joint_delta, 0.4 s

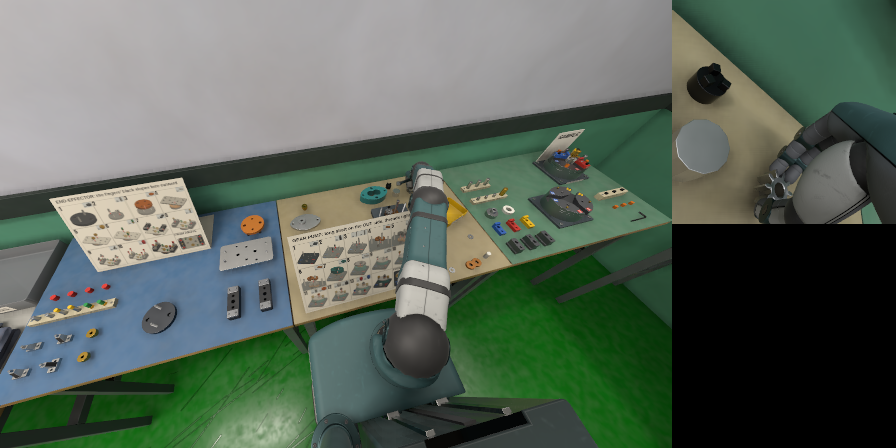R joints 29 81 38 22 -18, 749 -375 22, -5 -19 -98, 97 -25 0, 25, tips 15 27 124, 21 65 125, 4 68 125. Torso joints 694. Base. Camera 13 158 818, 59 -12 -80, -20 -98 0

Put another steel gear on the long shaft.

R490335743424500485t500512497i500493498m500495499 B500500500
